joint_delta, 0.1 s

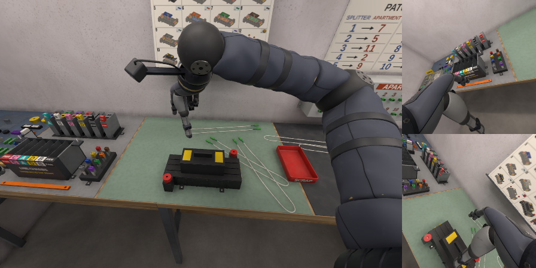R joints 105 39 -76 115 75 -97 74, 497 -112 267, 0 0 -100, 100 0 0, 96, tips 15 -12 123, 24 105 124, 6 106 125, -10 40 66, -21 39 60. L joints 43 64 -14 118 64 -97 31, 493 359 192, 0 0 -100, -100 0 0, 96, tips 15 12 123, 24 -105 124, 6 -106 125, -10 -40 66, -21 -39 60. Torso joints 645. Base. Head -20 39. Camera 132 -30 518, 73 -27 -63, -35 -94 0

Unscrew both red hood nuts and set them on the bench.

R501499500500500499501500t500500500i499500500m500500500r499500500l500500500 L495503504503502503501500t500500500i499500500m500500500r500500500l500500500 B518499460
